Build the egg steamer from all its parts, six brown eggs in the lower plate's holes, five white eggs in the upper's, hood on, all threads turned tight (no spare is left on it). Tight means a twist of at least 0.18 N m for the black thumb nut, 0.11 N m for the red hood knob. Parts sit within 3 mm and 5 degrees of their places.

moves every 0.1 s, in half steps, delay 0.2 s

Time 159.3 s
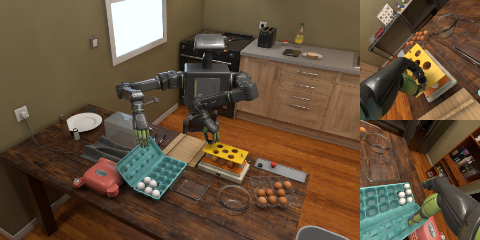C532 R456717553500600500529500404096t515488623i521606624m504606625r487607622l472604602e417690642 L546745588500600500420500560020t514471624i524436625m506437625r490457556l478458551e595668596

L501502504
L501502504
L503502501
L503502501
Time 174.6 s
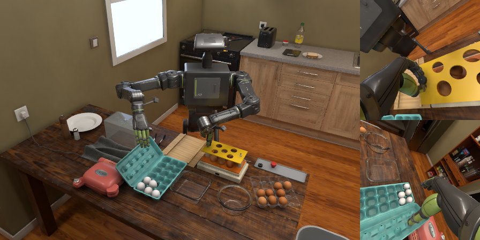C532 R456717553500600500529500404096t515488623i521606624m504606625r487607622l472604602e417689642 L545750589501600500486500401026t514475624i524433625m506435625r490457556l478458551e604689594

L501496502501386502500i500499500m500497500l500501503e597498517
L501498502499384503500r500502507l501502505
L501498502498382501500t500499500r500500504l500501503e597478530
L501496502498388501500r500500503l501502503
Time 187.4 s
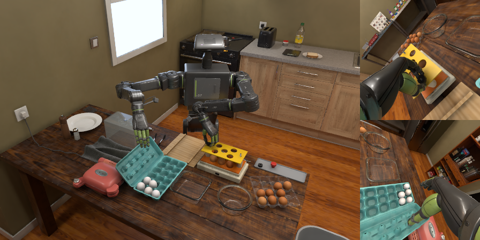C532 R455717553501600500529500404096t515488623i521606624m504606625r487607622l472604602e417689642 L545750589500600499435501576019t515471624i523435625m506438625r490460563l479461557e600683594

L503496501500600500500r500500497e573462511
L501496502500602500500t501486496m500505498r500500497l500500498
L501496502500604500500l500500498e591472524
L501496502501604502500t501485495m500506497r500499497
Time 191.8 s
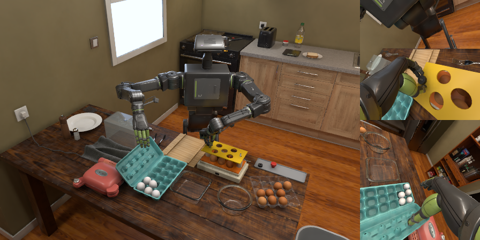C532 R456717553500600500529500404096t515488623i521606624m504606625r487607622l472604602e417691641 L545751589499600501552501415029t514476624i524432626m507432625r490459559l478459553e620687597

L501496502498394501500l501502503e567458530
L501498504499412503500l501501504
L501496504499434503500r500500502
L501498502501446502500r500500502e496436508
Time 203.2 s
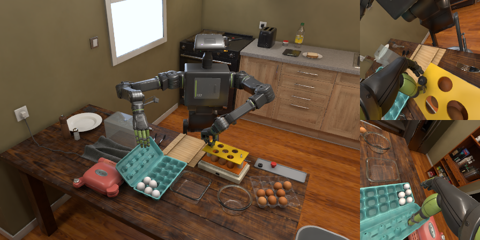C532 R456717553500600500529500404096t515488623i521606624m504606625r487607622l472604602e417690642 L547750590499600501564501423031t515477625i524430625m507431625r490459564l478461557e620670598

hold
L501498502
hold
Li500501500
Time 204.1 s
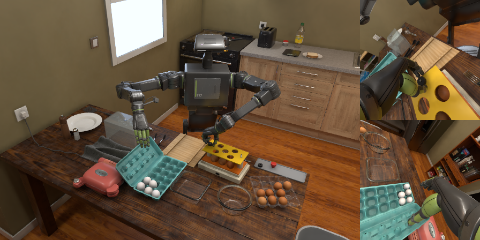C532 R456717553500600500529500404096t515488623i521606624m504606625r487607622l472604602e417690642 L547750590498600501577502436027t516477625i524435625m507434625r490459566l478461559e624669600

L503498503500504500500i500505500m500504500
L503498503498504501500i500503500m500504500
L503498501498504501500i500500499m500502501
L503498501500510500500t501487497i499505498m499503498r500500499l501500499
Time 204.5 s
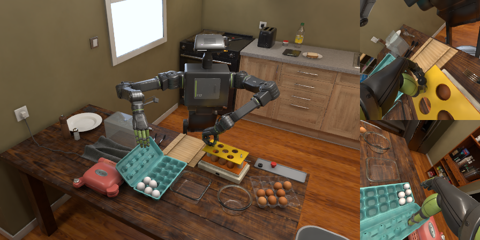C532 R456717553500600500529500404096t515488623i521606624m504606625r487607622l472604602e417690642 L547750590498600501574502433023t515477625i524439626m507438625r490459566l478461559e623669600

L503500503500516500500t502478494i498510497m499507496r500500497l501500497
L503498503500526500500
L503498501500534500500t501481495m500508497r500500497
L501498502500534500500i499510496r499500497l500500498
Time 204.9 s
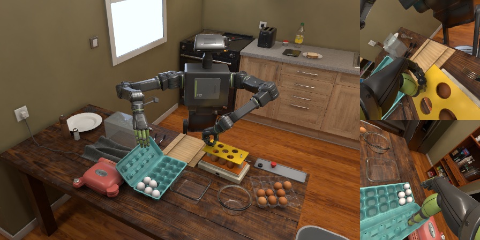C532 R456717553500600500529500404096t515488623i521606624m504606625r487607622l472604602e417690642 L547750590498600501568502426019t515474624i524439625m506439625r490459564l479461558e621670599

L501498504500528500500t499481495i498512496l500500498
L503498503500518500500t497478493i498513495m500509496r500500497l500499498
Lt497476492m500509495r500499497l501499498
Lt496475491i498513495m500510495l501499498
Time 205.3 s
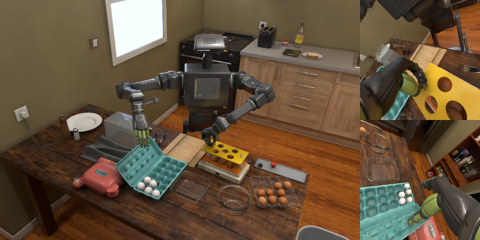C532 R456717553500600500529500404096t515488623i521606624m504606625r487607622l472604602e417690642 L547750590498600501550502413018t519473624i524440625m506440625r490459561l479461555e617672597

Lr500499497l500499498
Lt495475491l500500498
L503498503500506500500
L503500503500512500500r500499499l500499499
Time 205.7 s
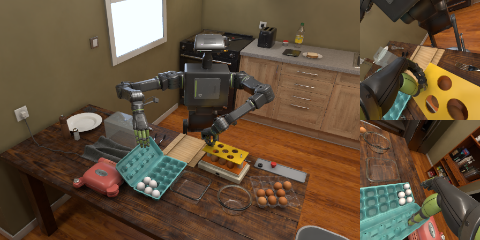C532 R456717553500600500529500404096t515488623i521606624m504606625r487607622l472604602e417690642 L547750590498600501548502413017t519473624i524440625m506440624r490458557l479459552e616672597

L503502503500516500500t494476491
L503500503500516500500
L503500501500514500500
L501500502t493476492r499499499
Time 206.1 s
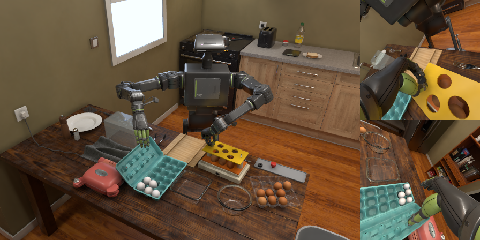C532 R456717553500600500529500404096t515488623i521606624m504606625r487607622l472604602e417690642 L547750590498600502540502408017t519473624i524441625m506440624r490458556l478458551e614673597

hold
hold
L501500502500508500500t491476492
L501500502500514500500
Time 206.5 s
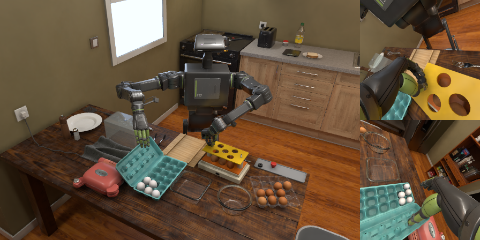C532 R456717553500600500529500404096t515488623i521606624m504606625r487607622l472604602e417690642 L547750590498600502537502407017t519473624i524441625m506440624r490457556l478458551e613673596

L501500502498516501500
L501500502498516501500
L501500502501512502500t490476492
hold
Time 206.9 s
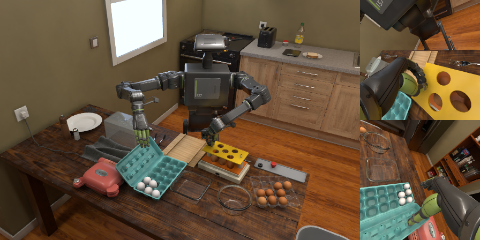C532 R456717553500600500529500404096t515488623i521606624m504606625r487607622l472604602e417690642 L547751590499600501527502404017t519472624i524441625m506440624r490457556l478458551e611673596

L501500502500502500500t489477491
hold
Lt489472489i497514495m500512495
L501500502500504500500t491466485i497518493m500516493
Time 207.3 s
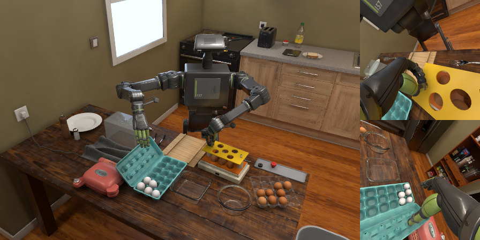C532 R456717553500600500529500404096t515488623i521606624m504606625r487607622l472604602e417690642 L547751590499600502526502403017t519472624i524441625m506440624r490457556l478458551e611674596

L501500502500506500500t491465484i497518492m500516492
L501500502499510503500t491464484
L503500501499516503500
L502500499500518500500
L500500500500518500500
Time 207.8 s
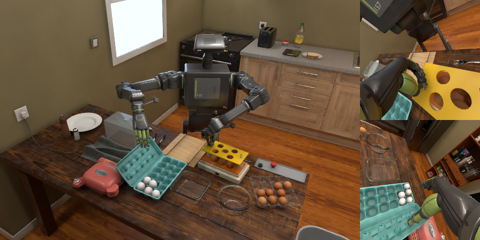C532 R456717553500600500529500404096t515488623i521606624m504606625r487607622l472604602e417690642 L547751590498600502520502402016t519472624i525442625m508440625r490457556l478458551e610674596

L500500500500512500500
Lt489464483i495516493
hold
hold
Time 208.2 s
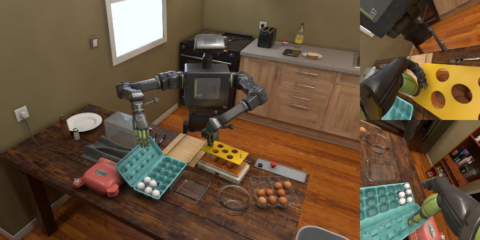C532 R456717553500600500529500404096t515488623i521606624m504606625r487607622l472604602e417690642 L547751590499600502513502401016t519472624i525442625m508440625r490457556l478458551e607674595

L501500502t495481494i499509497m499508497
Lt501500500i502501500m500501500
Lt501502500i501498500m500498500
Lt500504500i501496500m500496500
Lt497508500i500489500m500490500r500501502l500501501
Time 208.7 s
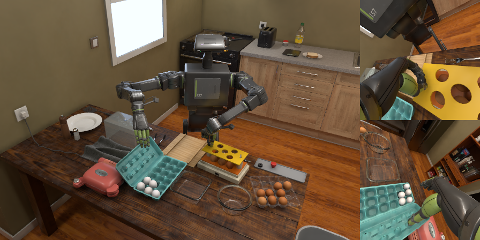C532 R456717553500600500529500404096t515488623i521606624m504606625r487607622l472604602e417690642 L547750590499600502513502401019t520473624i525440625m508439625r490457556l478458551e607674595

Lt495507500i500489500m499490500r501503503l501502505
Lt494507500i499492500m499494500r500501505l500501503
Lt494504500r500501503l501502506
Li499500500r500499505
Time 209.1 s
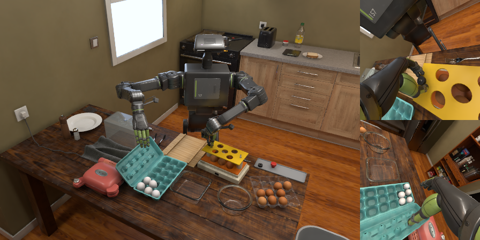C532 R456717553500600500529500404096t515488623i521606624m504606625r487607622l472604602e417690642 L547751590499600502512502401034t518479624i525430625m507429625r490459558l478460554e607674595

L503498501r500501505
Lr500501505l500500502
L503496501t499500500
L501490502t500499500
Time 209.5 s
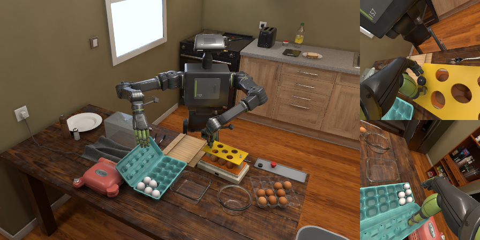C532 R456717553500600500529500404096t515488623i521606624m504606625r487607622l472604602e417690642 L547751590499600502512502401038t513482624i523429625m507429625r490460565l479461559e607674595

L501480502t501497500
L503460503t502496500
L503438503
L501424504e503456509
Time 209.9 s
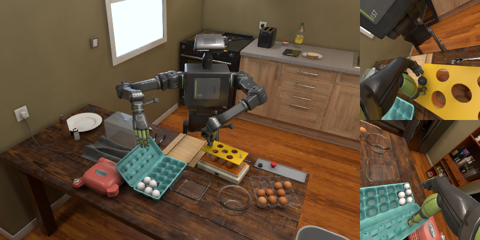C532 R456717553500600500529500404096t515488623i521606624m504606625r487607622l472604602e417690642 L547748590499600502512502401036t513480624i523429625m507429625r490460566l478461559e608672596

L501420504e501456510
L501432504500498500500e501464510
L501454502
L503474501
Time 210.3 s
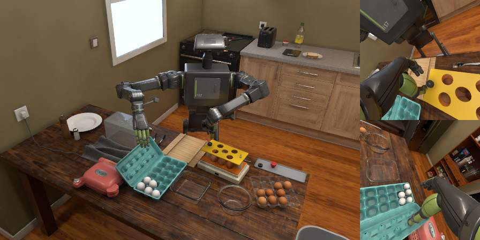C532 R456717553500600500529500404096t515488623i521606624m504606625r487607622l472604602e417690642 L547731590499600502513502401034t514478624i523429625m507429625r490460566l478461559e609663598

L503490501
hold
hold
hold
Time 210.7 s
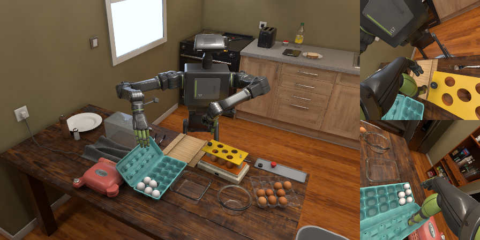C532 R456717553500600500529500404096t515488623i521606624m504606625r487607622l472604602e417690642 L547727590499600502513502401034t514478624i523429625m507429625r490460566l478461559e609661599

L499498503501498502500
L493496505500494506500
L485494505501488510500e507498502
L476492504503482514500e507496502
L472490503503478520500e514494504
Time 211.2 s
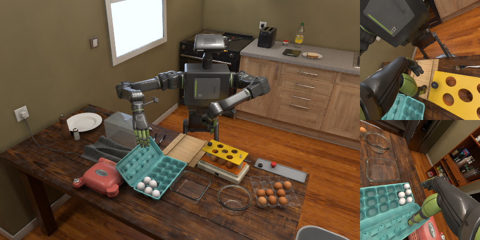C532 R456717553500600500529500404096t515488623i521606624m504606625r487607622l472604602e417690642 L545727591496600502516503401034t514478624i523429625m507429625r490460566l478461559e610661599

L466486501504472524500e518496504
L461480497505468526500e521496505
L455474492505462528500e523496507
L455468486506456530500e528496507
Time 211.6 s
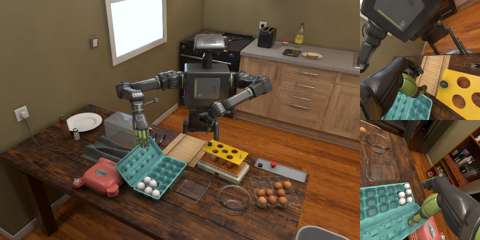C532 R456717553500600500529500404096t515488623i521606624m504606625r487607622l472604602e417690642 L538725590481598503533509406034t515478624i523429625m507429625r490460566l478461559e614660600

L455462475507450532500e530496509
L459456466509444531500e534494512
L467456454510440530500e534496512
L476452443512434530500e539496514
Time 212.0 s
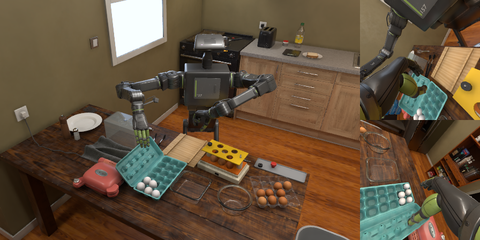C532 R456717553500600500529500404096t515488623i521606624m504606625r487607622l472604602e417690642 L526718585460591497559523423034t515478624i523429625m507429625r490460566l478461559e621658602

L490452434516430528500e537496515
L505456424517428526500e539498516
L522464418518426521500e540500518
L540470414521422518500e541498520
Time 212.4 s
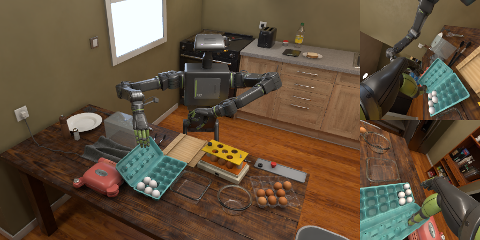C532 R456717553500600500529500404096t515488623i521606624m504606625r487607622l472604602e417690642 L522708571447583482581545463034t515478624i523429625m507429625r490460566l478461559e629657606

L559484418524422515500e539498520
L576496425525424510500
L588510436527426505500
L598518447528426503500e533500522
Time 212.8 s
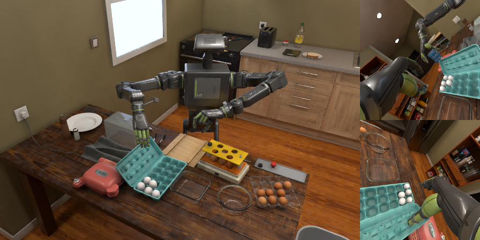C532 R456717553500600500529500404096t515488623i521606624m504606625r487607622l472604602e417689642 L532703553452581466580556520034t515478624i523429625m507429625r490460566l478461559e638656610

L605528462530430500500e533502522
L607536480532434495500e531502521
L606540495532438493500
L601544510531444491500
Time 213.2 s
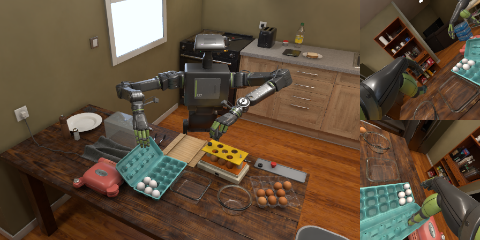C532 R456717553500600500529500404096t515488623i521606624m504606625r487607622l472604602e417690642 L554708542469588464555548569034t515478624i523429625m507429625r490460566l478461559e645657615

L596544522530450490500e521500518
L590540533530454490500e521502518
L578534536528460490500e518502515
L568530538526468489500e513500513
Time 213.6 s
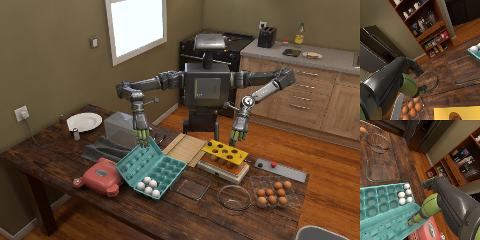C532 R456717553500600500529500404096t515488623i521606624m504606625r487607622l472604602e417690642 L576718545487596477523526594034t515478624i523429625m507429625r490460566l478461559e651657620

L555526538522474490500e510500509
L544520536518478492500e507500508
L535512528514484493500e506502506
L524508521511488494500
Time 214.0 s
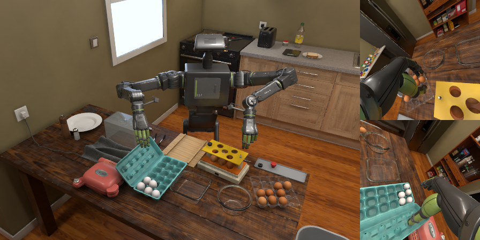C532 R456717553500600500529500404096t515488623i521606624m504606625r487607622l472604602e417690642 L589725554497600493501507600034t515478624i523429625m507429625r490460566l478461559e654657623

L513504513508494497500
hold
L503498503
hold
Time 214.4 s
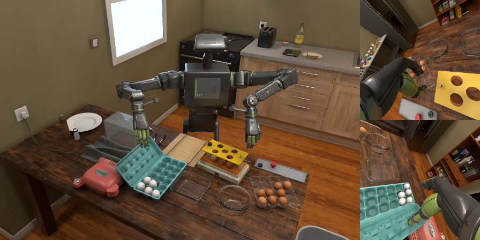C532 R456717553500600500529500404096t515488623i521606624m504606625r487607622l472604602e417690642 L594727558500600500494500600034t515478624i523429625m507429625r490460566l478461559e654658624

hold
L501486502t500501500i500498500m500498500
L503480503
L517500513500508500500
L530530526500516500500e539538527
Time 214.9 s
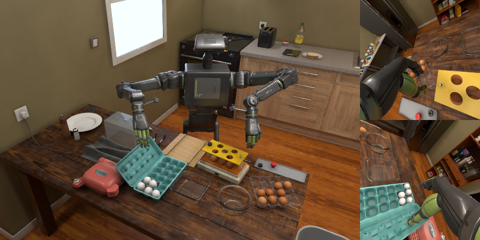C532 R456717553500600500529500404096t515488623i521606624m504606625r487607622l472604602e417690642 L594726558500600500494500600035t514478624i523428625m507428625r490460566l478461559e655657624

L543558534498522501500e554560539
L551576537498526501500e556576546
L554584539500528500500e552576552
L549582538500528500500e542564553
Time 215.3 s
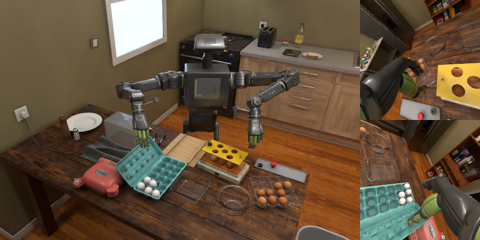C532 R456717553500600500529500404096t515488623i521606624m504606625r487607622l472604602e417690642 L601734563500600500507500600037t514479624i523427625m507427625r490460566l478461559e665668633

L550582540500528500500e537558559
L550582540498528501500e531550559
L549582538499526503500e525544555
L549582538501526502500e519534544
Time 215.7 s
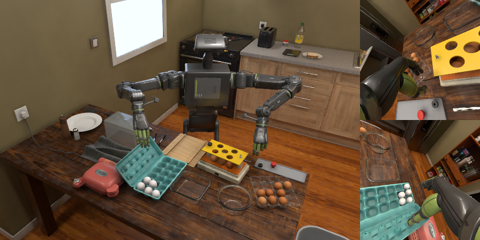C532 R456717553500600500529500404096t515488623i521606624m504606625r487607622l472604602e417690642 L612753571500600500527500596037t514479624i523427625m507427625r490460566l478461559e673681645

L546576535500524500500e509528537
L540564531497522499500e507520525
L526546521500514500500e502512512
L514528510500508500500
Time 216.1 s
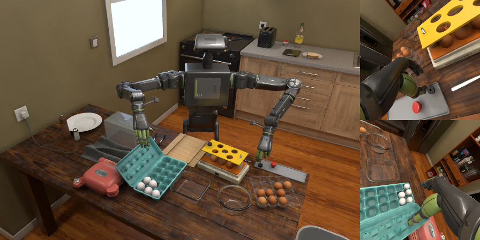C532 R456717553500600500529500404096t515488623i521606624m504606625r487607622l472604602e417690642 L622770579500600500545500589037t514479624i523427625m507427625r490460566l478461559e676687653

L504514505
hold
hold
hold
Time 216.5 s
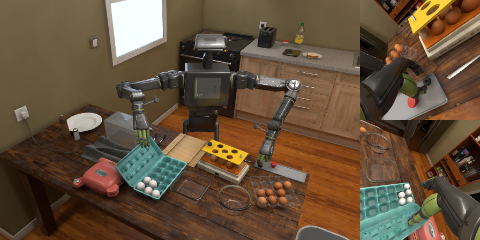C532 R456717553500600500529500404096t515488623i521606624m504606625r487607622l472604602e417689642 L625776581500600499550501587037t514479624i523427625m507427625r490460566l478461559e676688654

hold
hold
hold
L498498501
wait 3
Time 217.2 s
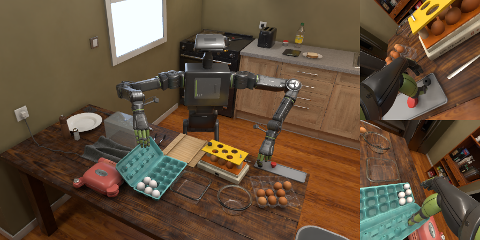C532 R456717553500600500529500404096t515488623i521606624m504606625r487607622l472604602e417689642 L624776581500600499550501587037t514479624i523427625m507427625r490460566l478461559e676688653

L501504502
L501512504
L501522504502500499500
L501528502
L499524503
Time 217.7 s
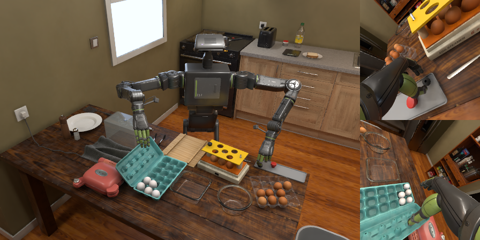C532 R456717553500600500529500404096t515488623i521606624m504606625r487607622l472604602e417689642 L625778581500600500550500587037t514479624i523427625m507427625r490460566l478461559e676689652

L501518502
L501508502
hold
hold
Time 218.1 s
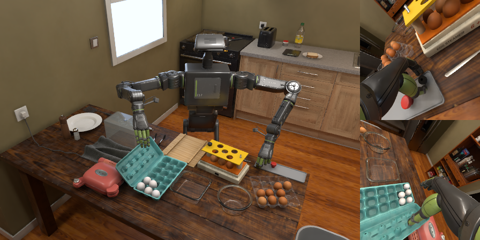C532 R456717553500600500529500404096t515488623i521606624m504606625r487607622l472604602e417689642 L625783581500600500550500587037t514479624i523427625m507427625r490460566l478461559e675691650

hold
Lt501495500i500504500m500504500
hold
Li500505500m500504500
Lt500497500i500505500m500505500
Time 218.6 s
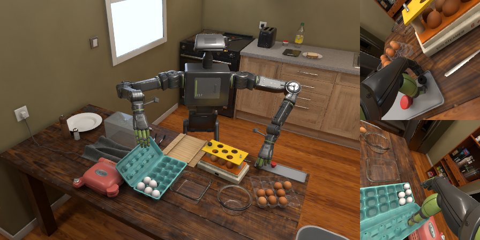C532 R456717553500600500529500404096t515488623i521606624m504606625r487607622l472604602e417689642 L625783581500600500550500587031t515476624i524429625m507429625r490460566l478461559e675691650

Lt500497500i500505500
Lt500502500i500499500m500505500
Lt500498500i500501500m499500500
Lt501492498i500503499m499502499r500500498l501500499
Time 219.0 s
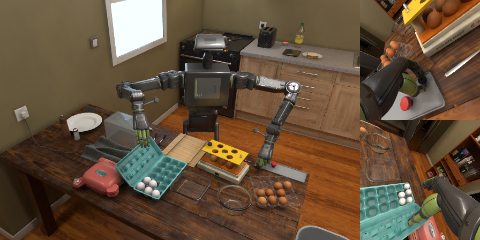C532 R456717553500600500529500404096t515488623i521606624m504606625r487607622l472604602e417689642 L624783581500600500550500587027t515475624i524433626m507433625r490460566l478461559e675691650

Lm500501499r500500497l501500498
Lt501491498i500504499m500503499l501500497
Li499504499m500504499r500500497
Lt500494499r500499498l500499498
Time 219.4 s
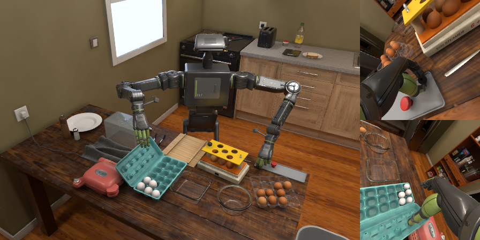C532 R456717553500600500529500404096t515488623i521606624m504606625r487607622l472604602e417689642 L625783581500600500550500587024t515473624i524434625m506433625r490460564l479461557e675691650

Lt500493499r500499498
Lt500492499r500499498l500499498
Lt501490498i500503500m500504499r500499498
Lt501488497i500504499m500505498r500499498
